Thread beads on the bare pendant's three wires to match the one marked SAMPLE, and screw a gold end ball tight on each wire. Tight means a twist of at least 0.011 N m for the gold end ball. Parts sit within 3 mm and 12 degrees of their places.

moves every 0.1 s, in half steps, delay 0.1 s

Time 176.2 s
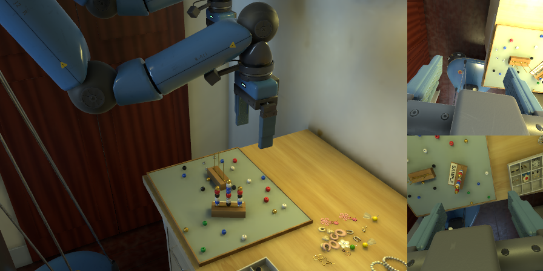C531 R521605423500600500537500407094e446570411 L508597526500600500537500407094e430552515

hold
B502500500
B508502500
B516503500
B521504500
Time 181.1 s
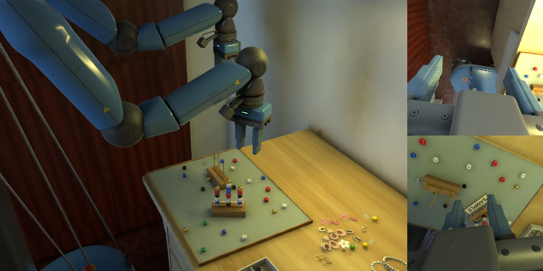C531 R521637461500600500586500450021e451599429 L513625550500600500537500407094e437582529

R460524561500464500500 L482500541
R456528556500466500500 L485502535
R456530552502466500500 L487500530
R454534548502464500500 L491498522
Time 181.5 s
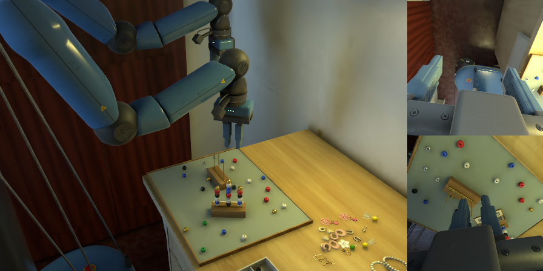C531 R513643472500600499596500472020e447600431 L510625558500600500537500407094e435583532

R454540542500464500500 L493500516
R453548534500464500500 L496500510
R453552526502464500500 L498500506
R460552513502466500500
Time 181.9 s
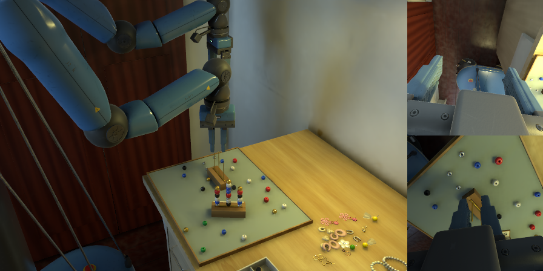C531 R503653481500600499600500500020e441602432 L508625561500600500537500407094e435583534

R468548503500466500500 L498498500
R476536497500464500500
R486524495500464500500 L500500500
R492512498500470500500
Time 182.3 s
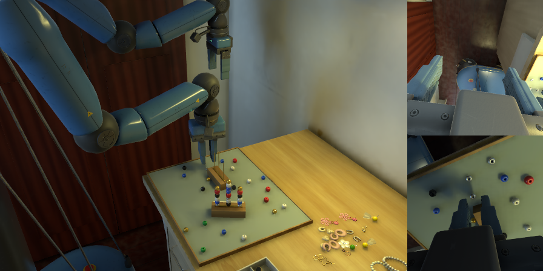C531 R497662482500600500596500527020e436604430 L508625561500600500537500407094e435583534

R498504498500476500500
R500502500500486500500
hold
hold
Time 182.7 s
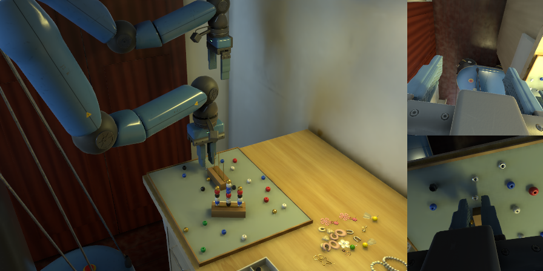C531 R496663482500600499591500541020e436604429 L508625561500600500537500407094e435583534

hold
R500514500502500500500
R500528500
R500528500
R500518500
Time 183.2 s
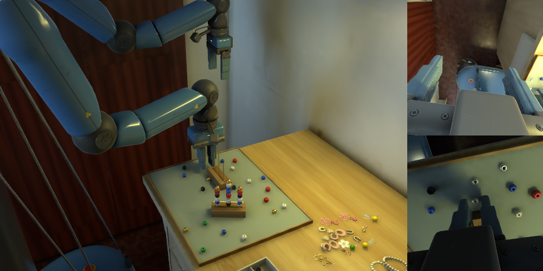C531 R496667482500600500591500541020e436604429 L508625561500600500537500407094e435583534

R498512500
R500508500
hold
hold
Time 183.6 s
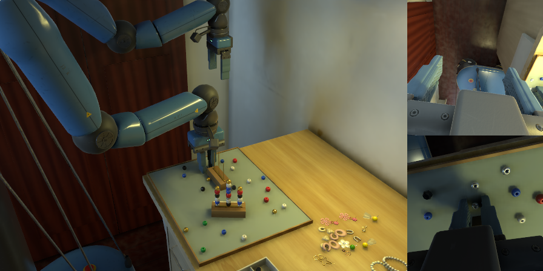C531 R496669482500600500591500541020e436604429 L508625561500600500537500407094e435583534

R500504500500500502488
hold
hold
hold
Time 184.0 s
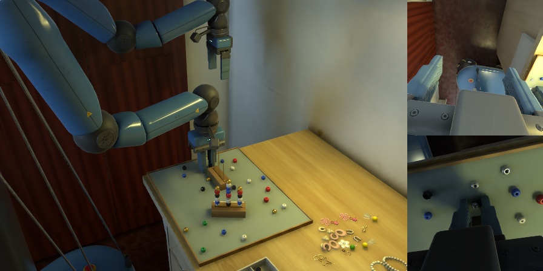C531 R496669482500600500591500541020e436604430 L508625561500600500537500407094e435583534

hold
R498504498500500500500
hold
R498504498500500500497
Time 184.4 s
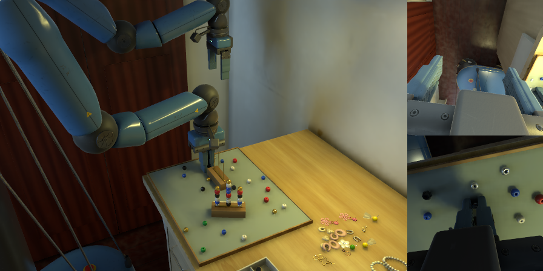C531 R496669482500600500591500541010e436604430 L508625561500600500537500407094e435583534

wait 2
R498488498
R498468498
R502440498
R504422494
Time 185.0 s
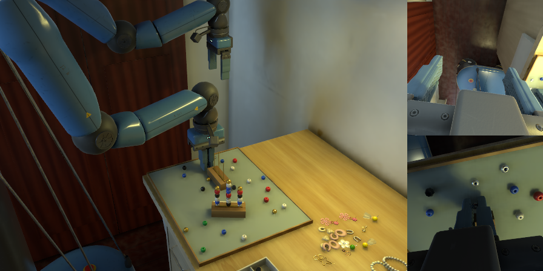C531 R496666482500600500591500541010e435604429 L508626561500600500537500407094e435583534

R508418488
R513424482
R519442477
R519466475
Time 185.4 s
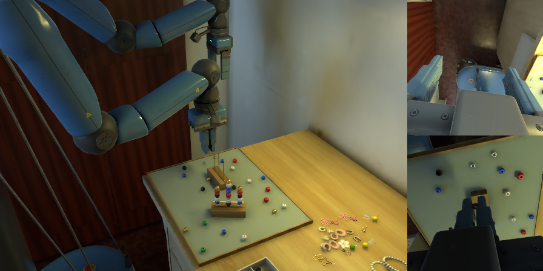C531 R498647479501600501591499541010e437604429 L508625561500600500537500407094e435583534

R515486479
R511498486
R506502492
R502502496
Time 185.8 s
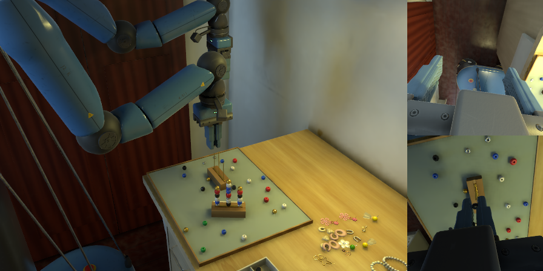C531 R501644475500600500591500541010e438603429 L508625561500600500537500407094e435583534

R500502498
hold
hold
hold
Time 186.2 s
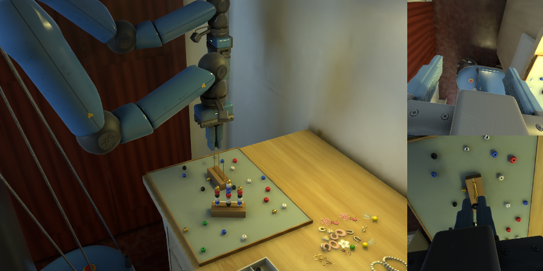C531 R502645474500600500591500541010e438604428 L508625561500600500537500407094e435583534

R498512500
R498524500
R498524500
R500516500
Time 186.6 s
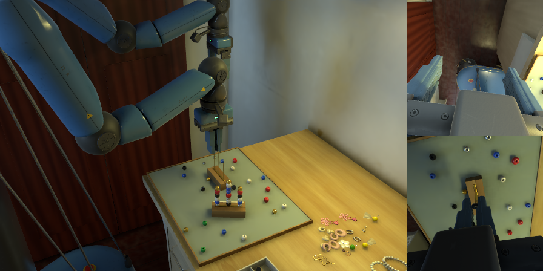C531 R502648474500600500591500541010e438604428 L508625561500600500537500407094e435583534

R500516502
R500520500
R500530500
R500540500
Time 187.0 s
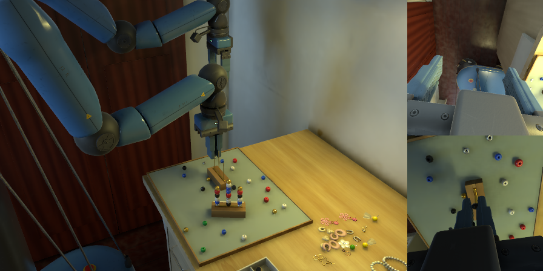C531 R502654474500600500591500541010e437604428 L508625561500600500537500407094e435583534

R500544500
R500540500
R500526500
R498512500500500500510
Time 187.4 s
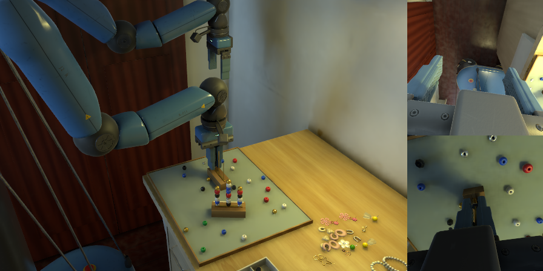C531 R502662474500600500591500541010e437604427 L508625561500600500537500407094e435583534

R498504500
hold
hold
hold
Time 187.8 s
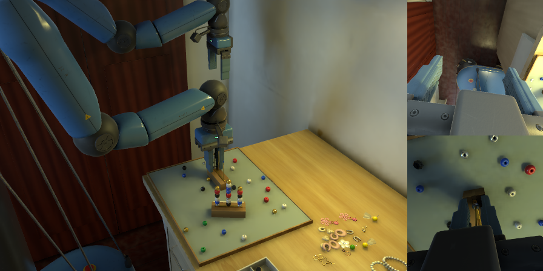C531 R501663474500600500591500541020e437604427 L508625561500600500537500407094e435583534

hold
R500486500
R500468500
R500442500
R500424500
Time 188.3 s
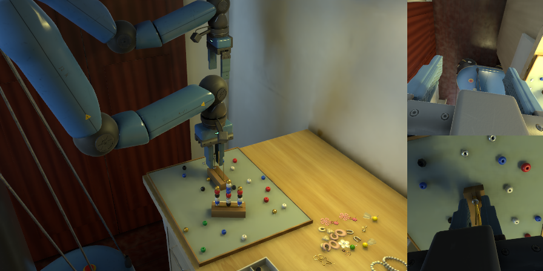C531 R501658474500600500591500541020e437604427 L508625561500600500537500407094e435583534

R504430508
R509450520
R517490539
R520528553
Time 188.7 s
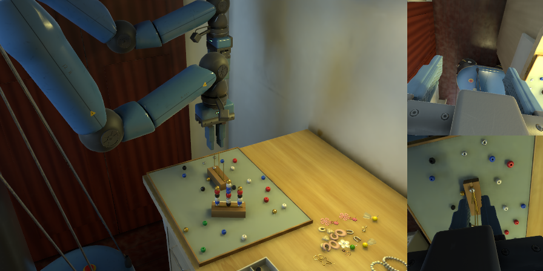C531 R503645478500600500591500541020e439603430 L508625561500600500537500407094e435583534

R520554555
R518566547
R513560532
R507544520
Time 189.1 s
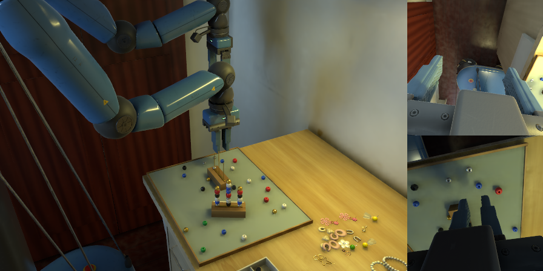C531 R507658489499600499591501541020e446599437 L508626561500600500537500407094e435583534

R502526510
R500512504
R500504500
hold
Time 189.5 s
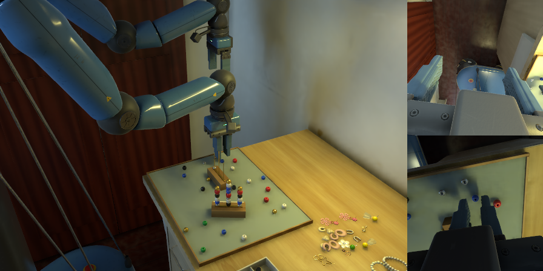C531 R508663491500600500591500541020e447598439 L508625561500600500537500407094e435583534

hold
R500514500
R500526500
R500524498
R500516500
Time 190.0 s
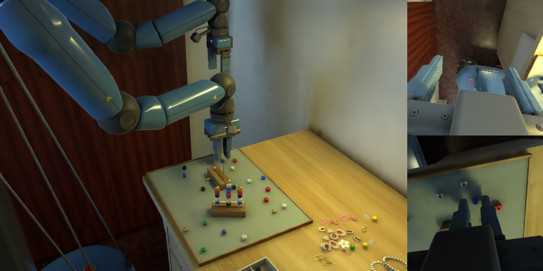C531 R508666491500600500591500541020e447598439 L508625561500600500537500407094e435583534

R498512500
R500506500
R500502500
R500500500
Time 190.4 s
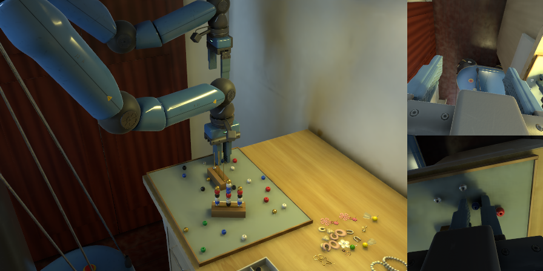C531 R508669491500600500591500541020e448597439 L508625561500600500537500407094e435583534

hold
R500500500500500500488
hold
hold
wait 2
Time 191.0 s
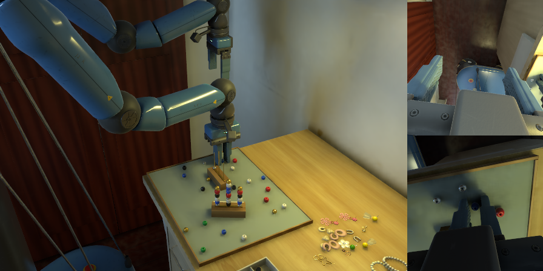C531 R508669491500600500591500541012e448597439 L508625561500600500537500407094e435583534

hold
R498490498
R498476498
R496456492
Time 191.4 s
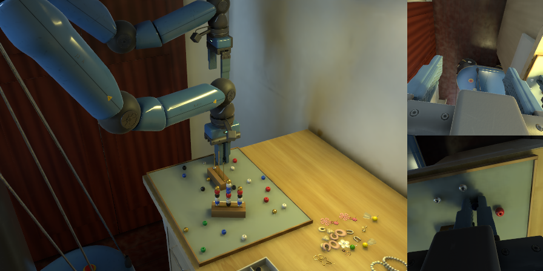C531 R508668491500600500591500541011e448598439 L508625561500600500537500407094e435583534

R493432480
R487420466
R480424451
R478440449
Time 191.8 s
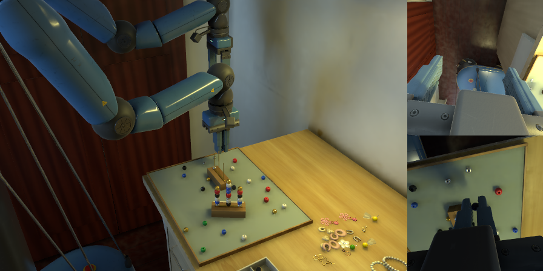C531 R506654486501600501591499541011e444600435 L508626561500600500537500407094e435583534

R482458453
R485476463
R489492474
R495500484
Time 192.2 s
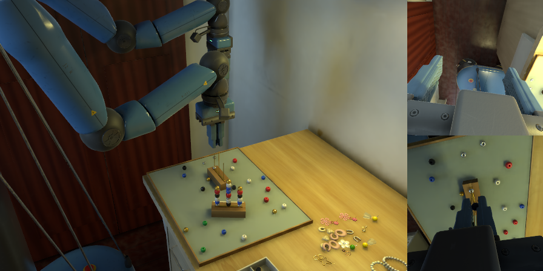C531 R502644476500600501591500541011e439603430 L508625561500600500537500407094e435583534

R498502494
R498502498
hold
hold
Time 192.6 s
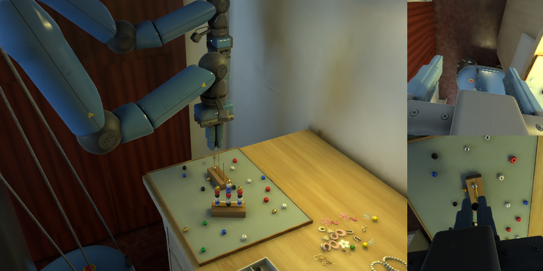C531 R502645474500600500591500541011e438603428 L508625561500600500537500407094e435583534

hold
R500512500
R500524500
R500522500
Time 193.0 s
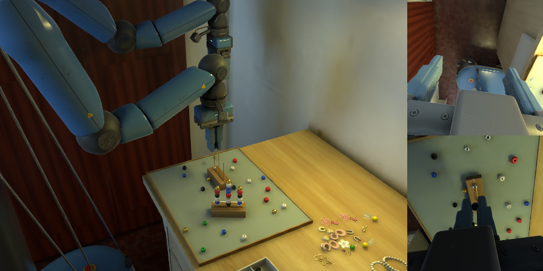C531 R502647474500600500591500541011e438604428 L508625561500600500537500407094e435583534

R500516500
R500516500
R500520500
R500528500
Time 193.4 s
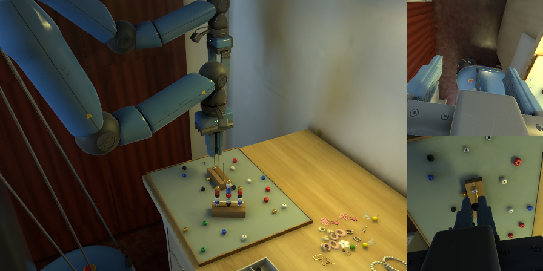C531 R502651474500600500591500541011e438604428 L508625561500600500537500407094e435583534

R500534500
R500536500
R498534500
R498524500
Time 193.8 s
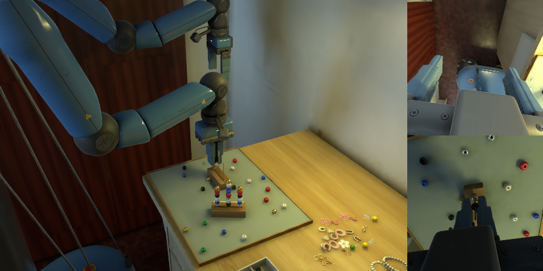C531 R502659474500600500591500541011e437604428 L508625561500600500537500407094e435583534

R500510500500500500514
R500502500500500500509
R500500500
hold
hold
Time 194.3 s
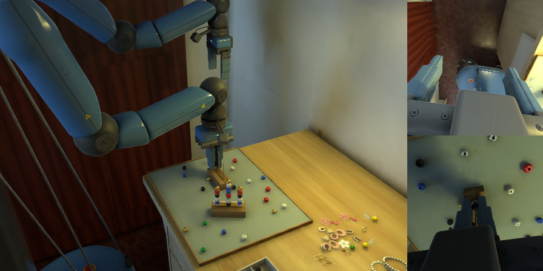C531 R502661474500600500591500541011e437604427 L508625561500600500537500407094e435583534

hold
hold
hold
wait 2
R500482500
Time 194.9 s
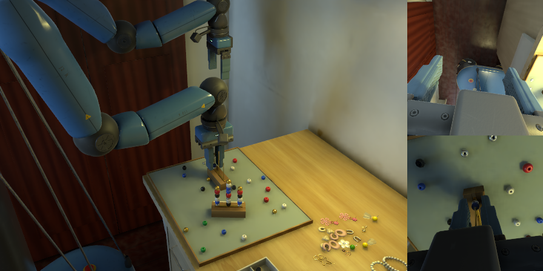C531 R502661474500600500591500541020e437604427 L508625561500600500537500407094e435583534

R500462500
R502436500
R504422502
R520444509
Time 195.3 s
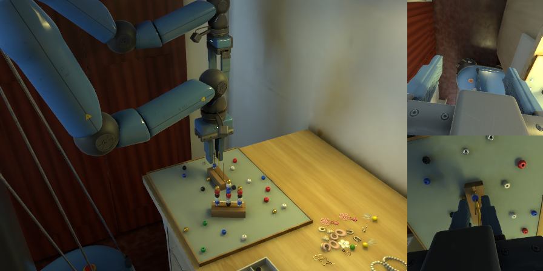C531 R502651474500600500591500541020e438604428 L508625561500600500537500407094e435583534

R535486515
R545534522
R549568524
R539572517
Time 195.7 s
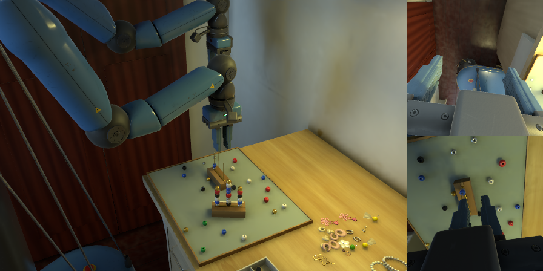C531 R510651478500600500591501541020e446600433 L508625561500600500537500407094e435583534

R524558511
R510534504
R504516500
R502506500
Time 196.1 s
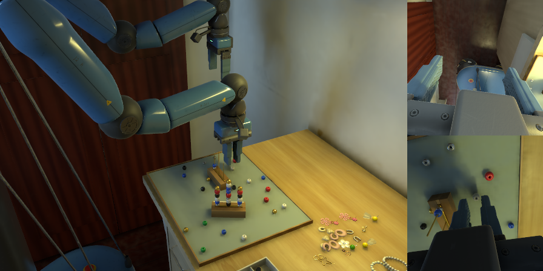C531 R515662480499600500591501541020e449598435 L508626561500600500537500407094e435583534

hold
hold
R500514500
R500526500
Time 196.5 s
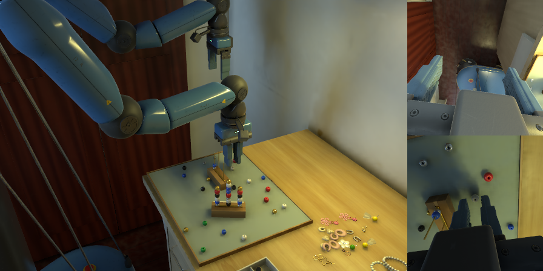C531 R515663480500600500591500541020e449598435 L508625561500600500537500407094e435583534

R500524500
R498516500
R498512500
R500508500
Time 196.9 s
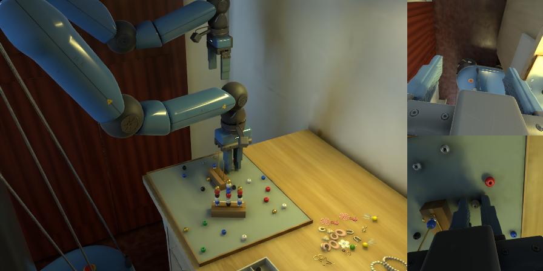C531 R515668480500600500591500541020e450598436 L508625561500600500537500407094e435583534

hold
hold
R498498500500500500489
hold
R500500500
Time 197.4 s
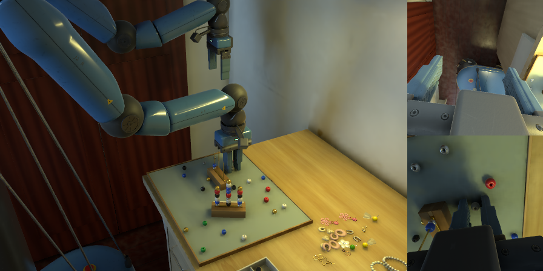C531 R515669481500600500591500541019e450598436 L508625561500600500537500407094e435583534

hold
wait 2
R500498500500500500497
R498484500500500500497
R496468498500500500497
